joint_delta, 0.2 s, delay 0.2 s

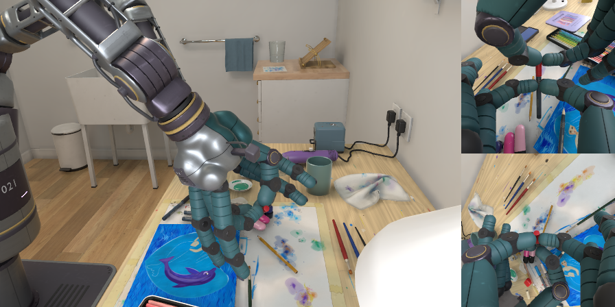R joints -6 48 -25 83 43 27 84, 944 -259 138, 50 23 -83, -51 -70 -50, 3, tips 0 -19 209, 37 124 232, 0 13 210, -37 124 232. L joints -8 64 6 87 -47 -22 85, 930 -228 112, 60 -65 -47, -78 -61 -15, 2, tips 0 17 208, 37 -125 232, 0 -13 211, -37 -124 232. Torso joints 20. Camera 971 -868 514, -13 91 -38, 99 12 -4

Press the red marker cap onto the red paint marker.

R501501495491496513505497t500512492i500500500m500481488r500500500 L498500501497500501501499t500489493i500500500m500518489r500500500
